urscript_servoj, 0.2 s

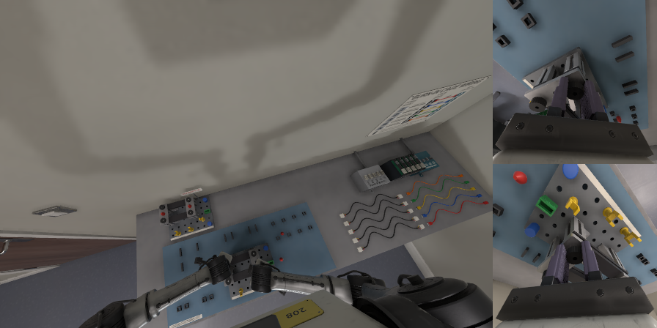R joints -14 19 -64 106 -4 -83 15, 92 -36 141, -1 0 -100, -78 63 1, 23. L joints 14 33 -87 108 16 -76 -46, 164 103 141, -1 0 -100, 77 -64 0, 23. Torso joints 744. Base. Camera 218 -19 1011, 41 -13 -90, -30 -95 0
servoj([-0.2413, 0.3283, -1.1181, 1.8426, -0.0709, -1.4490, 0.2640]) # right
rq_move(191) # right
servoj([0.2438, 0.5679, -1.5181, 1.8814, 0.2872, -1.3330, -0.8046]) # left
rq_move(191) # left
set_torso([0.744])
set_base([0.000, 0.000, 0.0000])

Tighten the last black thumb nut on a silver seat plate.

servoj([-0.3640, 0.2598, -0.9634, 1.8391, -0.1577, -1.4243, 0.5940]) # right
rq_move(255) # right
servoj([0.3664, 0.5664, -1.6771, 1.8830, 0.3196, -1.2962, -1.1639]) # left
rq_move(255) # left
set_base([0.000, 0.000, -0.0001])
